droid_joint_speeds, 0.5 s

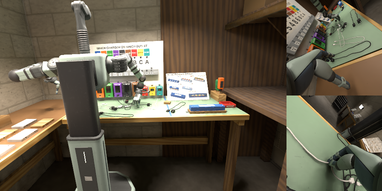R joints 101 -2 -33 94 -50 -42 -151, 334 -294 17, -1 0 -100, -93 37 1, 0, tips 13 36 104, 20 38 104, 5 38 105, -8 35 48. L joints 140 103 52 112 79 -24 -137, 334 382 174, 0 -1 -100, -43 90 -1, 81, tips 13 10 103, 18 -89 104, 3 -90 105, -11 -90 102. Torso joints 829. Base. Camera -905 -416 447, 97 6 -25, 4 -100 -5

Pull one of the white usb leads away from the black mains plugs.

[0.07, 0.01, -0.24, 0.29, -0.03, 0.08, -0.31, 1.00, 0.000, 0.000, 0.000, 0.000, 0.000, 0.000, 0.000, 0.000, 0.000, 0.000, 0.002, -0.002, 0.00, 0.00, 0.00, 0.00, 0.00, 0.00, 0.00, 0.00, 0.000, 0.000, 0.000, 0.000, 0.000, 0.000, 0.000, 0.000, 0.000, 0.000, 0.000, 0.000, 0.000, 0.000, 0.000, 0.000]
